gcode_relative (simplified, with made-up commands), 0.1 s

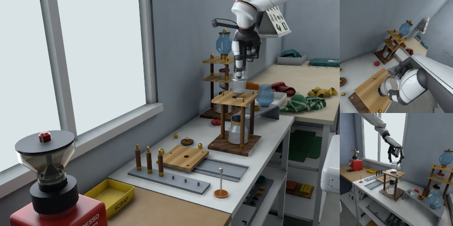R 556 -172 328, 1 0 -100, 29 -96 0, 48, tips 22 31 177, 34 100 178, 9 100 178, -14 61 79, -31 59 72. Base. Camera 121 1099 593, 50 -81 -31, -86 -51 -5

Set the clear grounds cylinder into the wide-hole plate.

G91 G1 X-1.0 Y1.2 Z-1.7 A0.0 B0.0 C0.0 S32.6
